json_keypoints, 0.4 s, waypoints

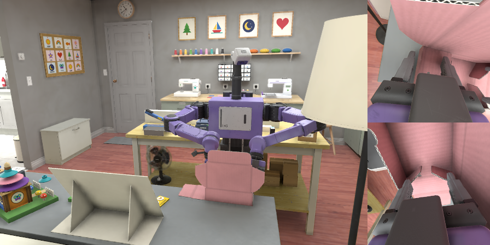R 552 -80 854, 0 0 -100, 100 1 0, 77. L 586 114 866, 61 -13 -78, 0 -99 16, 58. Base. Camera 1760 115 1465, -94 -25 -25, -26 97 -2
{"right": {"points": [551.0, -79.5, 974.0, 503.3, -80.0, 853.8, 599.9, -79.3, 854.3]}, "left": {"points": [512.7, 128.9, 959.8, 585.7, 75.6, 871.9, 585.9, 152.2, 859.8]}, "base": [0.0, 0.0, 0.000]}

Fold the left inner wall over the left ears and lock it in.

{"right": {"points": [550.3, -80.4, 961.1, 501.7, -81.6, 841.0, 599.6, -80.1, 841.3]}, "left": {"points": [511.4, 118.2, 902.5, 586.7, 84.6, 809.3, 586.9, 150.3, 808.9]}}
